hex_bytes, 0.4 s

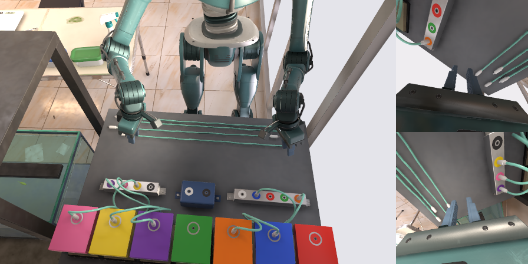R -220 759 461, -17 98 -7, -24 -11 -96, 22. L 288 768 417, 25 95 -18, -25 25 94, 22. Base. Camera 881, -1 85 53, 100 1 0

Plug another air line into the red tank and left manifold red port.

6F763E9C682E5856DDCBF7839C89307F861CB04CBF800800800
